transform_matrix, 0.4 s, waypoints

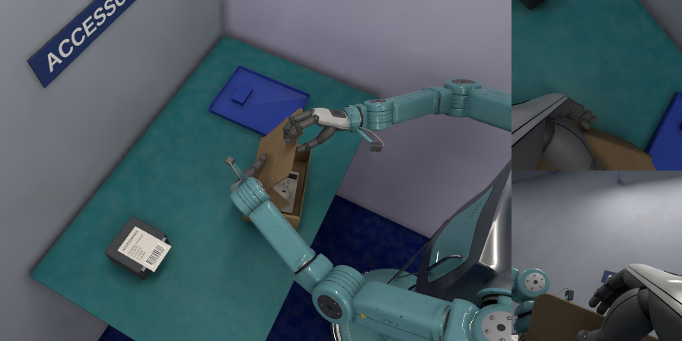R 557 3 1080, 43 73 -53, 59 22 78, 34, tips 15 22 124, 21 71 125, 4 71 125. L 646 43 926, 14 -93 -35, -32 -38 87, 96, tips 15 9 124, 21 -102 125, 4 -102 125. Base. Camera 375 528 1902, 23 -43 -87, -85 -53 3
right matrix: -0.680 0.591 0.434 0.557 0.652 0.218 0.726 0.003 0.335 0.777 -0.533 1.080; gripper: 0.034; thumb: 0.015 0.022 0.124; index: 0.021 0.071 0.125; middle: 0.004 0.071 0.125
left matrix: 0.935 -0.324 0.143 0.646 0.010 -0.379 -0.925 0.043 0.354 0.867 -0.352 0.926; gripper: 0.096; thumb: 0.015 0.009 0.124; index: 0.021 -0.102 0.125; middle: 0.004 -0.102 0.125
base: 0.000 0.000 0.000

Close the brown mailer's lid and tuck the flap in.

right matrix: -0.680 0.591 0.433 0.558 0.652 0.218 0.727 0.004 0.335 0.777 -0.533 1.076; gripper: 0.022; thumb: 0.015 0.028 0.124; index: 0.021 0.065 0.125; middle: 0.004 0.063 0.125
left matrix: 0.936 -0.321 0.143 0.644 0.013 -0.376 -0.926 0.043 0.351 0.869 -0.348 0.924; index: 0.021 -0.103 0.125
